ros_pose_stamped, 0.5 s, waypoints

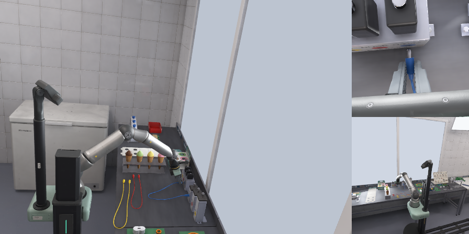R 188 -692 55, 0 -37 -93, -100 0 0, 12. Base. Camera -1538 -220 1188, 92 -20 -35, -16 -98 13
pose: {position: {x: 0.1884, y: -0.6917, z: 0.0545}, orientation: {x: 0.694, y: -0.695, z: 0.136, w: 0.133}}
gripper: {position: 0.0118}
base: {forward: 0.0000, left: 0.0000, turn_left: 0.000}

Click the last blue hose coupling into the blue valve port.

pose: {position: {x: 0.1886, y: -0.7136, z: 0.0547}, orientation: {x: 0.693, y: -0.694, z: 0.139, w: 0.138}}
gripper: {position: 0.0004}
base: {forward: -0.0002, left: 0.0000, turn_left: 0.000}
